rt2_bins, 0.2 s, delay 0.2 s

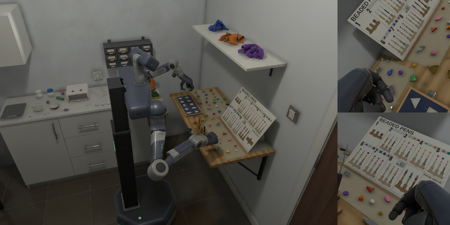R 441 -216 944, 33 38 -87, 89 19 42, 8, tips 15 30 124, 16 63 126, 6 43 74, -10 40 66, -22 39 59. L 441 259 1064, 0 0 -100, -87 50 0, 13, tips 17 -27 107, 17 -67 108, 6 -43 74, -10 -40 66, -21 -39 59. Base. Camera -193 -1367 2062, 24 79 -57, 96 -29 0

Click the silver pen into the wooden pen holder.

0 138 119 117 142 139 117 234 128 128 128 128 128 128 128 128 128 128 128 128 128 128 128 128 128 128 128 128 128 221 128 128 128 128 128 128 128 128 128 128 128 128 128 128 128 128 128 128
